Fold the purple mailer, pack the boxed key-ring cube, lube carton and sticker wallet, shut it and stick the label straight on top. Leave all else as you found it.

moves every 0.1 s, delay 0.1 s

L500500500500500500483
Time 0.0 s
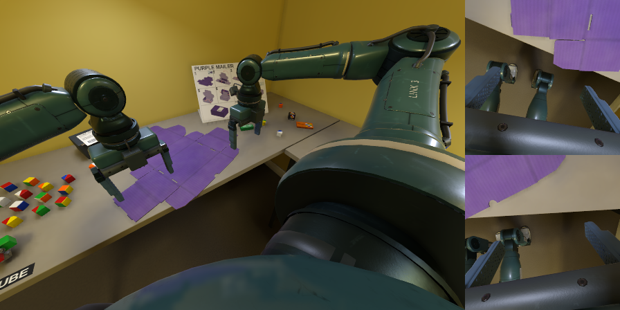C541 R512580359500600500572500569110e582515331 L449577310500600500572500569110e404533251 E456541

L498501495500508500500
L495503488500520500500
L492504484500529500500
L492504482500532500500
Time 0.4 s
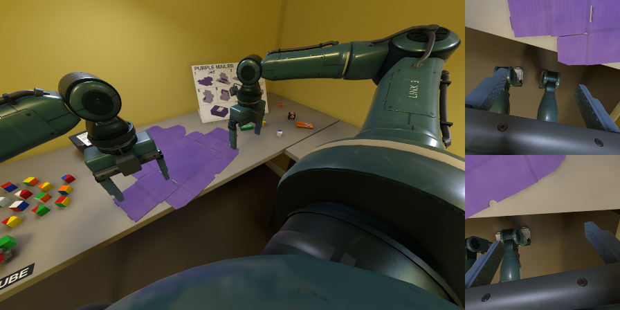C541 R512580359500600500572500569110e582515331 L447578307500600501587500550093e401535248 E456541

L492505482500532500500
L492505482499532500500
L492505482499532500500
L493505482500532500500
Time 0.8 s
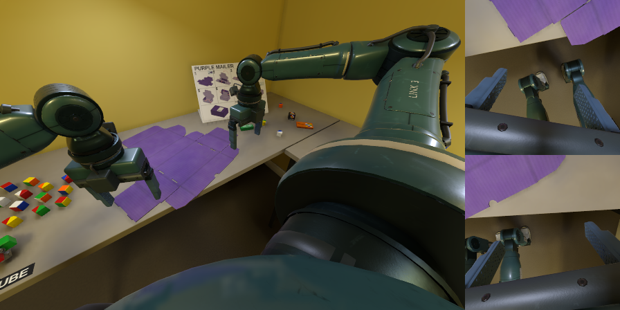C541 R512580359500600500572500569110e582515331 L443580299500600500600500506093e396537242 E456541

L492505482500532500500e489502486
L492504483500532500500
L492504483499532500500
L492505482499532500500
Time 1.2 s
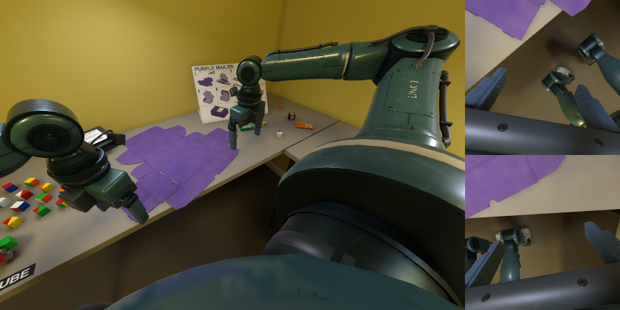C541 R512581359500600500572500569110e582515331 L440582292500600500592500461093e391540236 E456541

L494503486500524500500
L497501494500511500500
hold
hold
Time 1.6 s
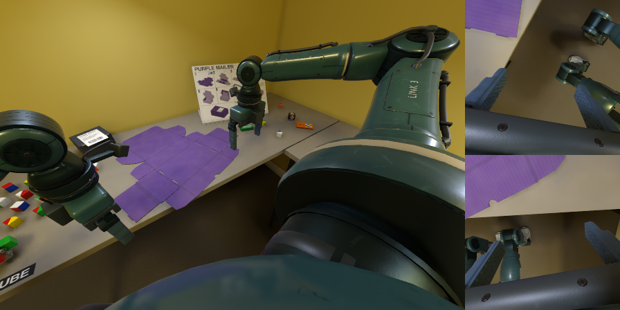C541 R512581359500600500572500569110e582515331 L439583288500600500581500442093e389541233 E456541

L500500500500500500500
hold
R500501500500501501500
R500502501499503503500
R500503501498505505500
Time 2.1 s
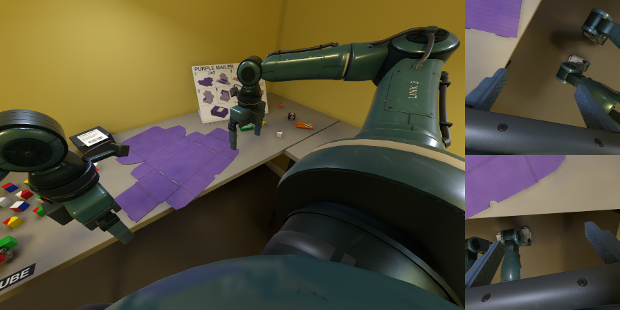C541 R512581359499600499574502568110e582516331 L439583288500600500581500442093e389541233 E456541

R499504501498507508500e511514496
R497505501497509509500e512517496
R495506501496511511500e513521496
R493508500494511513500e514527496
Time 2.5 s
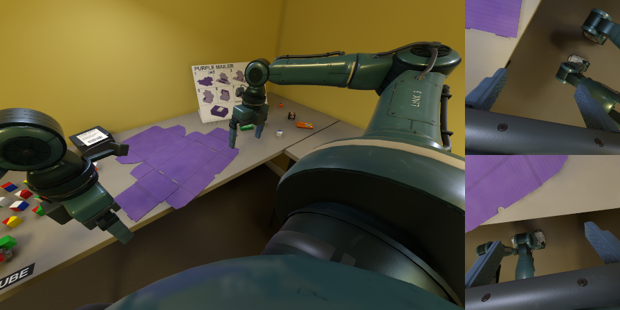C541 R511582359486599496581514557110e587523330 L439582288500600500581500442093e389540233 E456541

R489510499493511514500e512530497
R484510499492511515500e510535498
R480510499491510515500e506538500
R476511498490509515500
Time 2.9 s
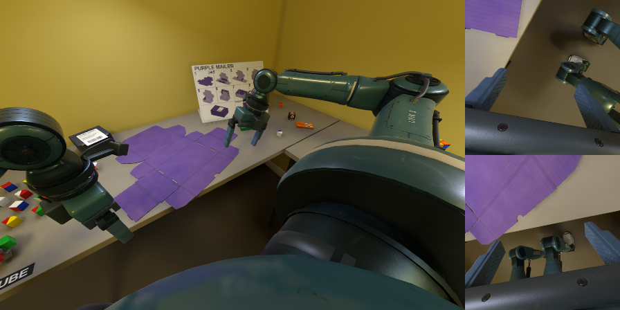C541 R505586359464593489583537542110e591537329 L439582288500600500581500442093e389540233 E456541

R472512497489507515500
R468510496489504514500
R463510494489500513500
R457509491490497511500
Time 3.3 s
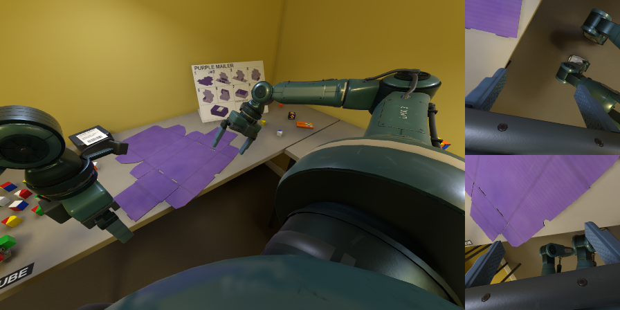C541 R492590357446581477576559528110e585528333 L439582288500600500581500442093e389540233 E456541

R452507488490495510500
R449504484491492509500
R446500480493490508500
R444496476495488507500
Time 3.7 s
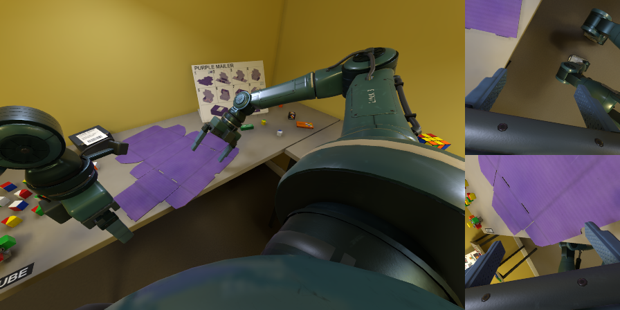C541 R472593351440570462565571527110e567523342 L439582288500600500581500442093e389540233 E456541

R444493473497487505500
R445491471498486503500
R448489469500486502500
R454488470502487501500
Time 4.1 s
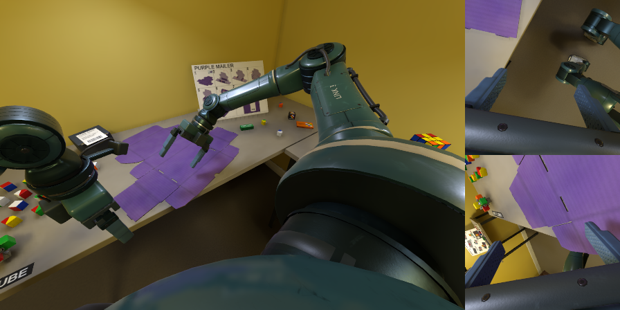C541 R450590339445566448556575536110e546522347 L439582288500600500581500442093e390540233 E456541

R459487471504487500500
R464487473505488500500
R469489475506490499500
R474490478506491498500
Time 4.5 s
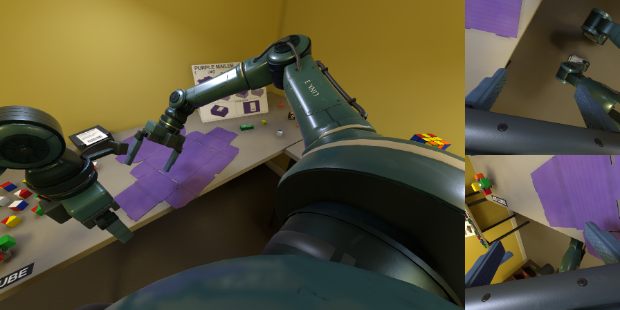C541 R434585328455569444549572549110e528518345 L439582288500600500581500442093e390540233 E456541

R478491482507492498500
R483493486506494499500
R487494489505495499500
R490495492504496499500 L500500500
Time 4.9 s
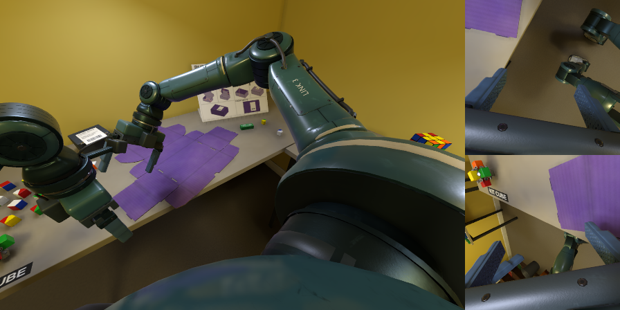C541 R427578321461575446545566560110e521518344 L439578288500600500581500442093e390538233 E456541

R492495494503497499500
hold
R497499500500498498500
Le497473497
